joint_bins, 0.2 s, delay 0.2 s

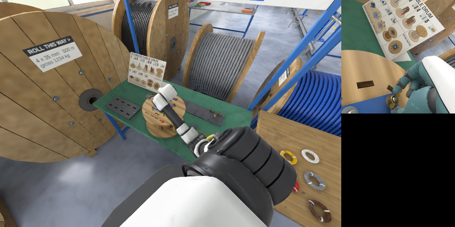R joints 13 19 100 -3 -72 29, 525 -387 983, 15 -7 -99, 88 -44 17, 8, tips 7 30 123, 17 62 125, 6 44 74, -10 40 66, -22 39 59. Torso joints 450. Base. Head -41 51. Camera 49 -53 1546, 47 -41 -78, -66 -76 0

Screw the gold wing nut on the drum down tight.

133 122 121 112 120 148 0 128 126 129 128 129 128 128 128 126 128 128 126 128 128 127 128 128 128 128 128 128
